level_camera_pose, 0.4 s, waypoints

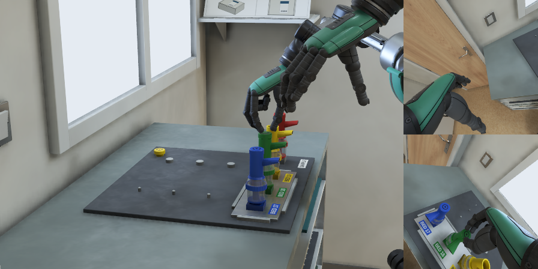R 139 377 1363, 0 100 1, -99 0 -10, 15, tips 15 30 124, 24 60 126, 6 61 125, -10 40 66, -21 39 59. L 184 217 925, 1 100 0, 99 -1 11, 96, tips 15 12 123, 21 -106 124, 4 -106 125, -13 -107 122, -28 -104 102. Base. Camera 553, 0 28 96, 100 2 0
R535594591500600501401500490015t500500500i500500500m500500500r500500500l500500500 L546554481501600500599499511096t500500500i500500500m500500500r500500500l500500500 B500500500

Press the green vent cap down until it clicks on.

R535596591499600500401500490001t500506500i500491500m500492500r500500501l501500500
